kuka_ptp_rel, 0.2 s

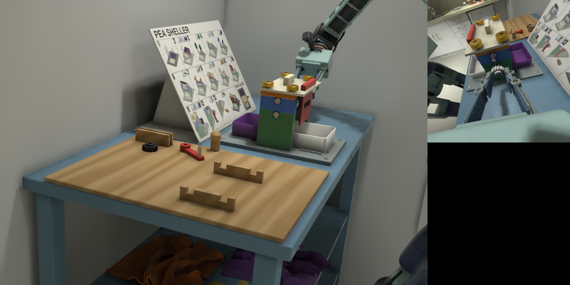R joints 52 58 10 79 31 90 -147, 439 -178 959, 0 86 -50, 100 1 0, 31. Torso joints 391. Base. Camera 116 1196 1262, 36 -88 -31, -91 -40 6

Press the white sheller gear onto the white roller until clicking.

PTP_REL {A1 -0.18, A2 -0.42, A3 0.18, A4 0.96, A5 0.17, A6 -0.66, A7 -0.03}
GRIP(1.3)
